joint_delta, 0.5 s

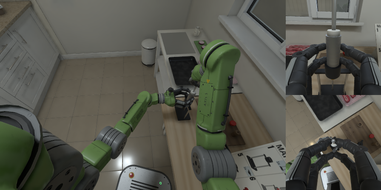R joints -13 -17 87 68 109 146 -129, 540 -149 357, 45 -11 -88, -24 -97 -1, 4, tips 19 -9 146, 18 11 146, -18 7 146, -18 -5 146. L joints -15 -4 48 35 116 -70 5, 558 -152 200, 28 -96 0, -96 -28 0, 26, tips 18 20 146, 18 -22 146, -18 -21 146, -18 21 145. Torso joints 739. Base. Camera 103 16 814, 55 13 -82, 22 -97 0

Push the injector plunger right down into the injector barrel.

R501494462531522473523496t500506498i500491497m500492497r500508496 L500499501500500500501486t500488496i500518494m500518493r500483494 B500500500
